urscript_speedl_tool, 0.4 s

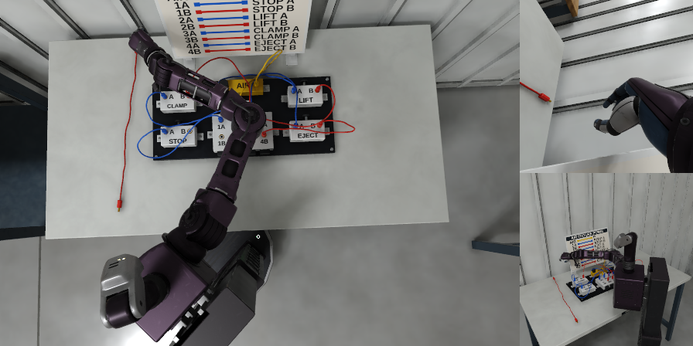R -359 1085 529, -4 73 68, -86 -37 35, 14, tips 13 21 104, 13 58 105, 6 36 62, -8 34 55, -19 33 49. Base. Camera 2113, -1 99 11, 100 1 0

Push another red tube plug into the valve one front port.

speedl(in_tool([0.166, 0.084, 0.161, 0.13, -0.09, -0.93]), a=5)
rq_move(210)
set_thumb([0.000, 0.000, 0.000])
set_index([0.000, 0.000, 0.000])
set_middle([0.000, 0.000, 0.000])
set_ring([0.000, 0.000, 0.000])
set_little([0.000, 0.000, 0.000])
set_base([0.000, 0.000, 0.000])
